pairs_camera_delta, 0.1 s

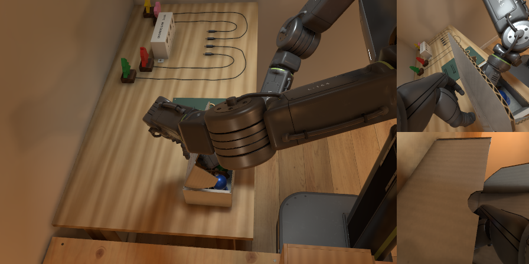R 12 77 1119, -53 -1 85, -71 56 -43, 1, tips 12 29 105, 13 48 106, 6 37 56, -8 34 50, -18 34 45. L -26 46 986, 18 79 58, -8 60 -80, 25, tips 12 -13 104, 12 -66 105, 5 -37 62, -8 -34 56, -18 -33 50. Base. Camera 983, -10 -62 -78

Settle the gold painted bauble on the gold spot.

R: position x=+1 y=-1 z=-1 rotation rx=-0.5 ry=+0.1 rz=+0.0 grip=-1 thumb thumb_x=+1 thumb_y=+7 thumb_z=-2 index index_x=+1 index_y=-7 index_z=-2 middle middle_x=+0 middle_y=+0 middle_z=+1 ring ring_x=+0 ring_y=-1 ring_z=+1 little little_x=+0 little_y=+0 little_z=+0 | L: position x=+0 y=+0 z=+0 grip=-1 thumb thumb_x=+0 thumb_y=+0 thumb_z=+0 middle middle_x=+0 middle_y=+0 middle_z=+0 ring ring_x=+0 ring_y=+0 ring_z=+0 little little_x=+0 little_y=+0 little_z=+0 | base forward=+0 left=+0 turn_left=+0.0
